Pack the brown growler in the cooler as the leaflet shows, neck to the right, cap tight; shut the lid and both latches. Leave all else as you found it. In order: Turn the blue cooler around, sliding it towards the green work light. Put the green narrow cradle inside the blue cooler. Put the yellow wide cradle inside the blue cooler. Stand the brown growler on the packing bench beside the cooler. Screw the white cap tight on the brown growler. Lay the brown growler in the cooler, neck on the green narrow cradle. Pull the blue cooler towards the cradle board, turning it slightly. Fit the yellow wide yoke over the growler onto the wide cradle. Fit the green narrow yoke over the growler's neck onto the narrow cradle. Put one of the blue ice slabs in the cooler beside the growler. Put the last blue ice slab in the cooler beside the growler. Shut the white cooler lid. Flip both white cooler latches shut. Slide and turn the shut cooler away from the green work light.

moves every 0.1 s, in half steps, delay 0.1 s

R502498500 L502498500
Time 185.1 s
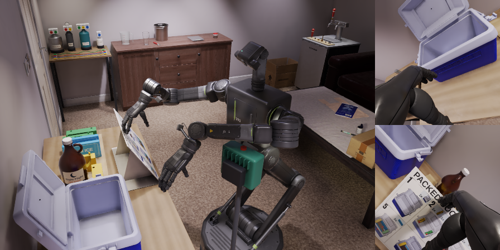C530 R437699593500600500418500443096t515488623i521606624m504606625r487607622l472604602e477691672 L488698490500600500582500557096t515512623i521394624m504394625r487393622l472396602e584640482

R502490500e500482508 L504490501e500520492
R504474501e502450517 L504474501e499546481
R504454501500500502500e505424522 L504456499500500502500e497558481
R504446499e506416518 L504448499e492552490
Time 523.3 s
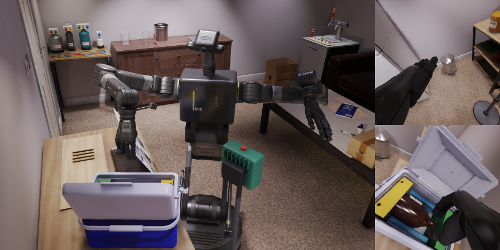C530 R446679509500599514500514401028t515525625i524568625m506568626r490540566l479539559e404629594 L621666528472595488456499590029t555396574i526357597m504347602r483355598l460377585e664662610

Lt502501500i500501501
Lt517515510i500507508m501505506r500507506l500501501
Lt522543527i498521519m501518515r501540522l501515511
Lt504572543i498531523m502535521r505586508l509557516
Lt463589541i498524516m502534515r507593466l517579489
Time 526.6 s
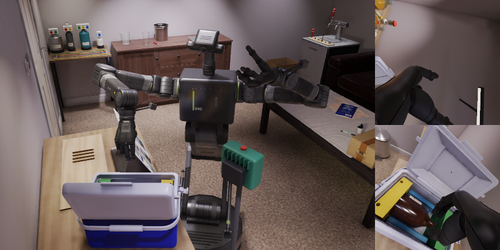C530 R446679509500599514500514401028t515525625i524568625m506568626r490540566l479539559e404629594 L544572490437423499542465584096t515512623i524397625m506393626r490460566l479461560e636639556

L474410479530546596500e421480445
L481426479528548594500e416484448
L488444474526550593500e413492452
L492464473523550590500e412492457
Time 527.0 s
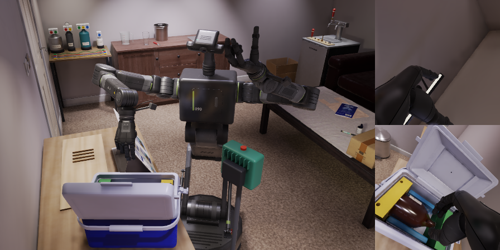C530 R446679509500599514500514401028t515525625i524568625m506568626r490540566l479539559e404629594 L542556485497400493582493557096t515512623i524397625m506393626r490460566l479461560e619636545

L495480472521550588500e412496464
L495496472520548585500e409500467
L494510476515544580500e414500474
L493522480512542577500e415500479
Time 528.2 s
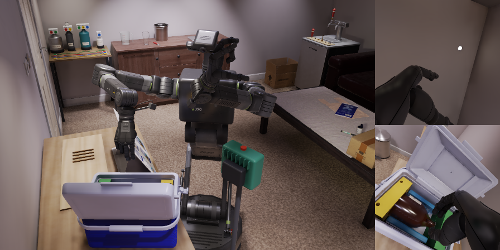C530 R445679509500599514500514401028t515525625i524568625m506568626r490540566l479539559e404629594 L538576473580477444532595506096t515512623i524397625m506393626r490460566l479461560e574637536

L489536510498508533500e462502505
L492530508498506526500e468504504
L494522509499502520500
L497516505499500514500
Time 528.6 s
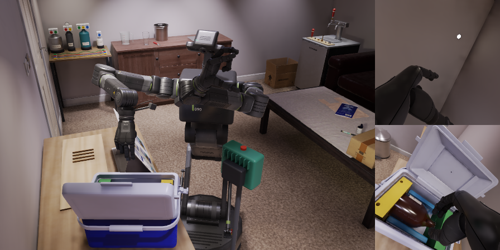C530 R445680509500599514500514401028t515525625i524568625m506568626r490540566l479539559e404629594 L535583474580491441514599503096t515512623i524397625m506393626r490460566l479461560e568638537

L500506506
hold
hold
hold
hold
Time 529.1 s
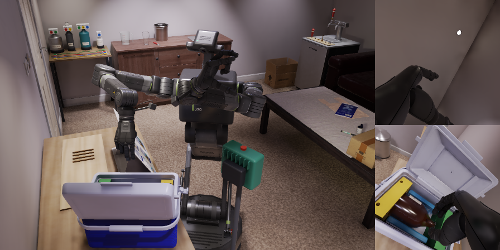C530 R445679509500599514500514401028t515525625i524568625m506568626r490540566l479539559e404629594 L535584474580493441511599503096t515512623i524397625m506393626r490460566l479461560e566638537

hold
hold
L503498503
L505498503
L507498504
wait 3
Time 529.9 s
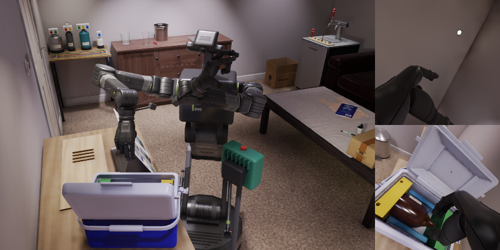C530 R445679509500599514500514401028t515525625i524568625m506568626r490540566l479539559e404629594 L535584474580493441511599503096t515512623i524397625m506393626r490460566l479461560e567638537

B500500499
B500500493
B500500482
B500500468
B500500456
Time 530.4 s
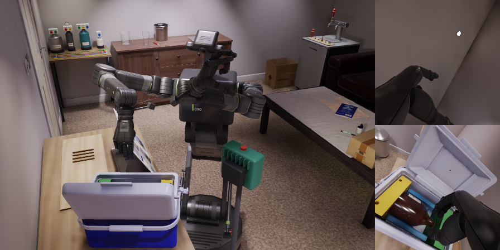C530 R442680512501599514497514401028t515525625i524568625m506568626r490540566l479539559e403629600 L531584474578493438511599503096t515512623i524397625m506393626r490460566l479461560e563638535

B499501445
B499501437
B499501430
B500500424
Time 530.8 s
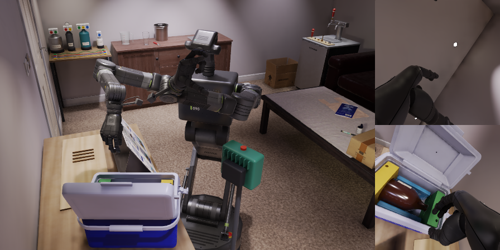C530 R424679528503599514481514403028t515525625i524568625m506568626r490540566l479539559e400629622 L506584476567493426511599501096t515512623i524397625m506393626r490460566l479461560e546638531

B500500420
B500500420
B499501420
B499501424
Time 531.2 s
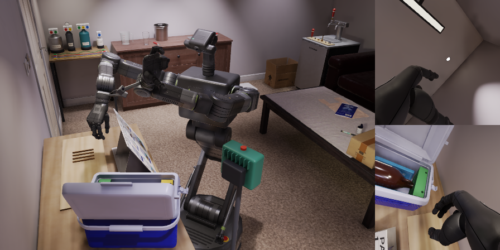C530 R404680554506599512459514410028t515525625i524568625m506568626r490540566l479539559e403629652 L472584485549493413511599498096t515512623i524397625m506393626r490460566l479461560e524638529

B499501428
B500500436
B500500445
B500500456
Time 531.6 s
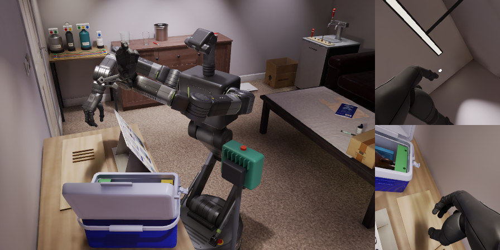C530 R392679582509599511440514421028t515525625i524568625m506568626r490540566l479539559e410629675 L443584501529493405510599496096t515512623i524397625m506393626r490460566l479461560e506638532

B500500467
B500500479
hold
hold
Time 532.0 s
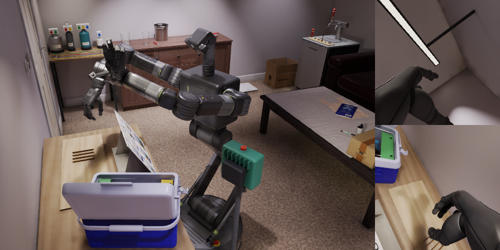C530 R389680592510599510435514425028t515525625i524568625m506568626r490540566l479539559e414629683 L435584507522493403510599495096t515512623i524397625m506393626r490460566l479461560e499638533

hold
hold
L503498503500502500500
hold
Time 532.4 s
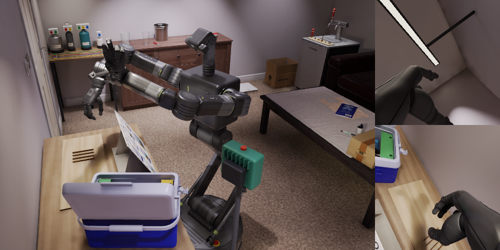C530 R389679591509599510435514425028t515525625i524568625m506568626r490540566l479539559e414629683 L435584506522493403510599495096t515512623i524397625m506393626r490460566l479461560e500638533

hold
hold
L506510483513504505500t500492502i500502500m500504500
L509522465526510511500t500486502i500507500m500509500
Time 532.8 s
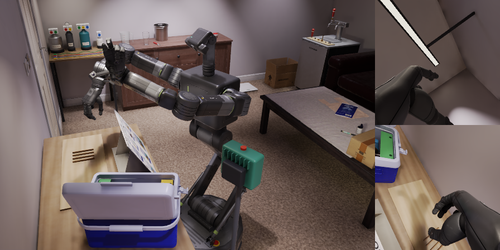C530 R389679591509599510435514425028t515525625i524568625m506568626r490540566l479539559e414629683 L435584507521494403510599496096t515512623i524397625m506393626r490460566l479461560e500639533

L513532448539514518500t500485501i500509500m500511500
L516538436547516520500t500489500m500511500
L515544430550518523500t499492499i500508499m500512500
L515544430550520523500i500503500m500510500
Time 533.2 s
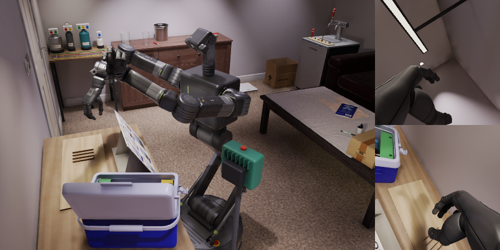C530 R389679591509599510435514425028t515525625i524568625m506568626r490540566l479539559e414629683 L436593496510524403499597524073t516496625i524408626m506407626r490460566l479461560e500642531

L515544430550520523500i500504500m500505500
L515544430550518521500t500497500i500501500m500500499
L516546428550518521500t501493501i500503500m500501500r500500499l500500499e517506480
L516548426549518520500t500500501i500503500r500499500l500499500
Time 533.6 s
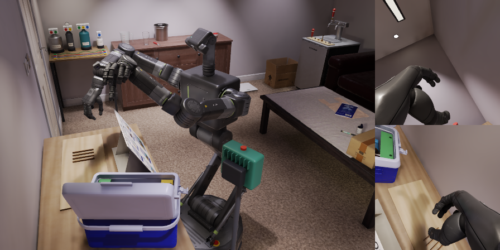C530 R389679591509599510435514425028t515525625i524568625m506568626r490540566l479539559e414629683 L438605480489560421489579561062t515490624i523413626m506413625r490460566l479461559e503645527

L517552422547518520500t500502500r500500501l500500501
L516560419547516520500r500500501l500500501
L515562417543516519500
L515568415541516518500
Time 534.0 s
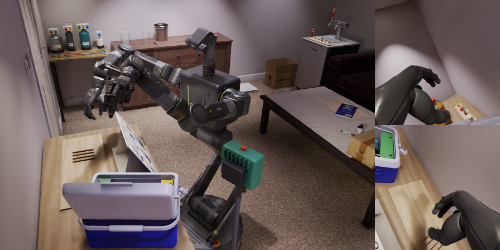C530 R389679591509599510435514425028t515525625i524568625m506568626r490540566l479539559e414629683 L440616467474577443488557582062t515492624i523415626m506415625r490460566l478461560e508648521

L515572413539514518500
L515572413539514518500
L515574413539514518500
L515574415537514517500
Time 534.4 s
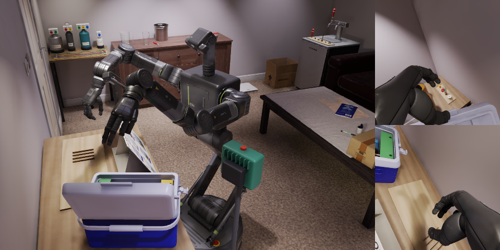C530 R389679591509599510435514425028t515525625i524568625m506568626r490540566l479539559e414629683 L441632450459586470493530595062t515492624i523415626m506415625r490460566l478461560e513650517

L512570437533512515500
L510564467526510513500
L507554496518508509500
L506542510513504505500
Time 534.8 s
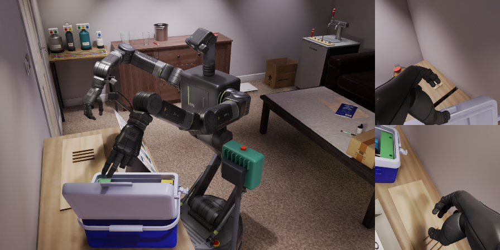C530 R389679591509599510435514425028t515525625i524568625m506568626r490540566l479539559e414629683 L443647440448585493499508600062t515492624i523415626m506415625r490460566l478461560e516651515

L501522511
L503506505
hold
hold
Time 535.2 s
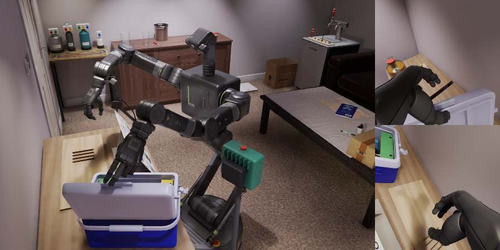C530 R389679591509599510435514425028t515525625i524568625m506568626r490540566l479539559e414629683 L443651441447585497500503600062t515492624i523415626m506415625r490460566l478461560e516654514

hold
L503508505
L503520511
L504534516
L503540519
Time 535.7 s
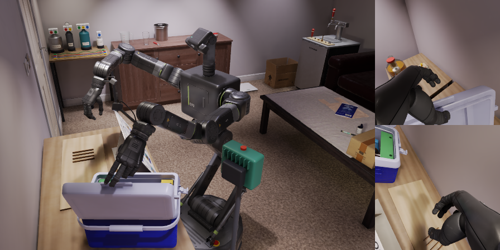C530 R389679591509599510435514425028t515525625i524568625m506568626r490540566l479539559e414629683 L443656443447585497500504600062t515492624i523415626m506415625r490460566l478461560e517660514

L503542519e514554495
L503538521e516548496
L502520532
L501498544
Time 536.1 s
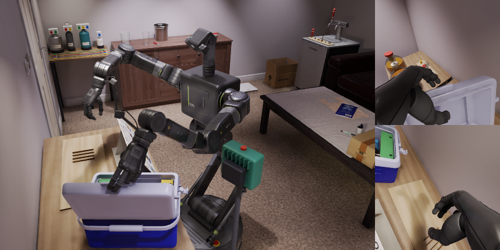C530 R389679591509599510435514425028t515525625i524568625m506568626r490540566l479539559e414629683 L443662447447585496500504600062t515492624i523415626m506415625r490460566l478461560e519670513

L501486552
L501478556
L501480560498502501500
L502484566492502500500i500503500
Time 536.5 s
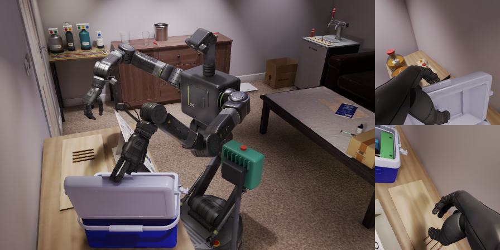C530 R389679591509599510435514425028t515525625i524568625m506568626r490540566l479539559e414629683 L443658460447584495500506600064t515492624i524413626m507413625r490460566l478461560e519674514

L502488573484500500500i500503500r499500500
L501492581478500499500i500503500m499503500
L501502587469500499500i500503500
L501510595463502499500
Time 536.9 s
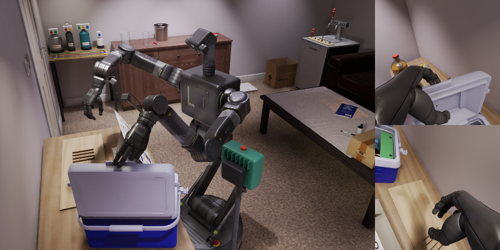C530 R389679591509599510435514425028t515525625i524568625m506568626r490540566l479539559e414629683 L443657473447583482499521598062t515492624i524415626m507414625r490460566l478461560e519682516

L502520599459502500500r501500500
L502528597456500501500m499502500
L501536595455500499500i500499500e523554514
L500542591457500500500e524548512
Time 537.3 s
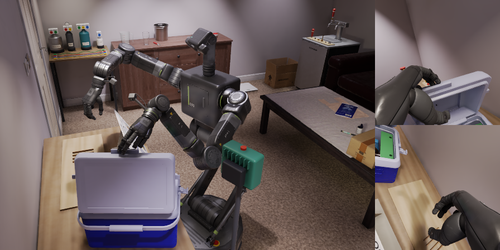C530 R389679592509599510435514425028t515525625i524568625m506568626r490540566l479539559e414629683 L443661492447573457500550586061t515492624i524416626m506415625r490460566l478461560e523695519

L501550585461502500500e523546514
L503558579465502500500i500499500e522548518
L502566573465500500500e522546518
L501572564467500500500m500499500e522542518
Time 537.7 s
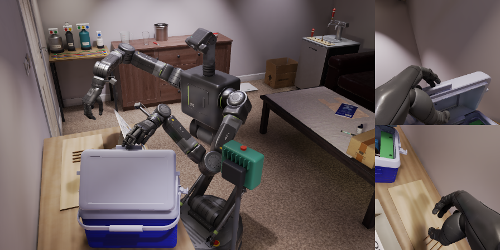C530 R389679592509599510435514425028t515525625i524568625m506568626r490540566l479539559e414629683 L443673511447557438500574568061t515492624i524415626m506416625r490460566l478461560e527704522

L501574552469500499500
L501572544471500499500m500498501
L500568531478500499500
L501564521482500500500
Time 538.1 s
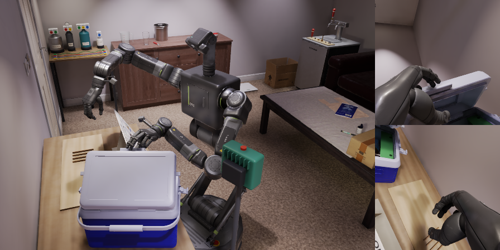C530 R390679592509599510435514425028t515525625i524568625m506568626r490540566l479539559e414629683 L443685519446545429500585553061t515492624i524415626m507416624r490460566l478461560e532711526

L501562513486498499500m499498502e516518510
L498560508490498498500m498498502
L498556500494498499500
L500554494
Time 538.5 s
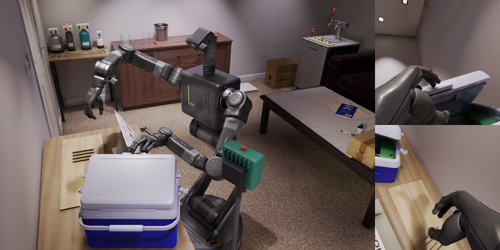C530 R390679592509599510435514425028t515525625i524568625m506568626r490540566l479539559e414629683 L443694525446537424499589545061t515492624i524415626m508416624r490460566l478461560e534715529

L499550487m497497503
L498546483
L499540481m496494503
L500534484m496492502
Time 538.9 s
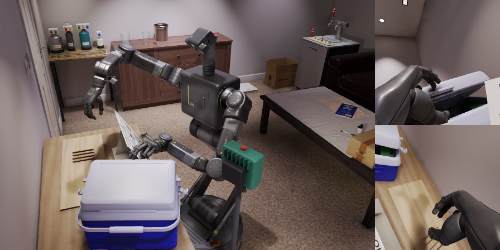C530 R390679592509599510435514425028t515525625i524568625m506568626r490540566l479539559e414629682 L443703526446537425500590544059t515492624i524415626m508420625r490460566l478461560e536718531

L502526484502498499500m496490502e502502499
L503518486m496489502e501498496
L503510486m496488502
hold
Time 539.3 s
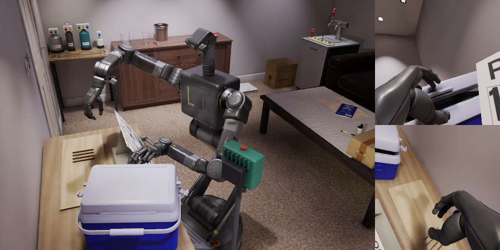C530 R389679592509599510435514425028t515525625i524568625m506568626r490540566l479539559e414629682 L443707526446538425500589545060t515492624i524415626m506418625r490460566l478461560e536719531

Lm497488502
hold
Lm498488501
Lm498488501
L501500486m498488501
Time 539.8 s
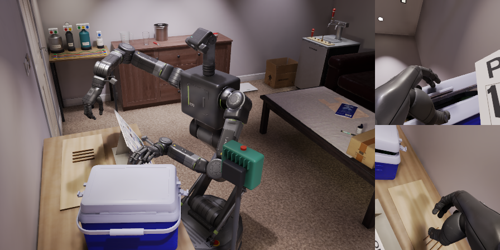C530 R390679592509599510435514425028t515525625i524568625m506568626r490540566l479539559e414629682 L443707526446538425500589545062t515492624i524415626m506414625r490460566l478461560e536719531

L500500490m498489501
L502500492
L501500496
L500500498m499494501
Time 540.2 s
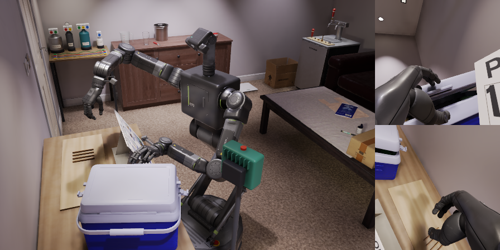C530 R390679591509599510435514425028t515525625i524568625m506568626r490540566l479539559e414629682 L443707527447538425500589545064t515492624i524415626m505410626r490460566l478461560e536719532

L502498500
L501498502m500497500
L502496509m501504499
L501498519m501508499
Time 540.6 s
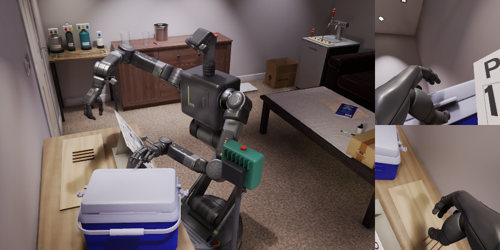C530 R389679591509599510435514425028t515525625i524568625m506568626r490540566l479539559e414629682 L443707528447539424500589545065t515492624i524415626m505409626r490460566l478461560e535719533

L502498525m501507499
L501498527
L503496519e498512518
L504498509
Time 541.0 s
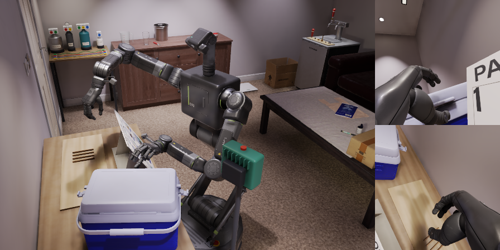C530 R389679591509599510435514425028t515525625i524568625m506568626r490540566l479539559e414629683 L443707533447539424500589545062t515492624i524415626m506414625r490460566l478461560e534721536

hold
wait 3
L502498500
L500498500
hold
